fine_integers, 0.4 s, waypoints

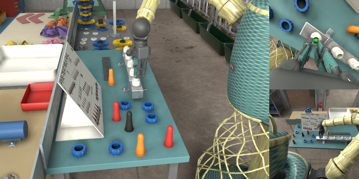R 595 -147 124, 0 0 -100, 42 -91 0, 15. Base. Camera 638 1053 717, -1 -87 -50, -100 1 2
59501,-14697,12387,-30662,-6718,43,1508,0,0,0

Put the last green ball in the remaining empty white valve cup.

59419,-14748,12092,-30667,-6714,40,1182,-1,0,2
